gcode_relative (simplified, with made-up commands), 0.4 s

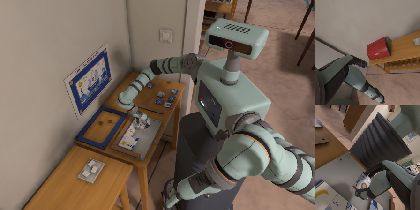R 311 -274 64, -1 -1 -100, -76 65 0, 45, tips 14 9 105, 18 66 105, 3 66 105. L 378 414 575, 0 0 -100, -100 0 0, 81, tips 13 10 103, 18 -89 104, 3 -90 105. Base. Camera 511 601 1092, -23 -68 -70, -95 31 0

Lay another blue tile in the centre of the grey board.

T1 G91 G1 X17.8 Y23.2 Z-10.9 A0.2 B-0.2 C0.4 S29.6
T2 G91 G1 X-0.1 Y1.0 Z-0.1
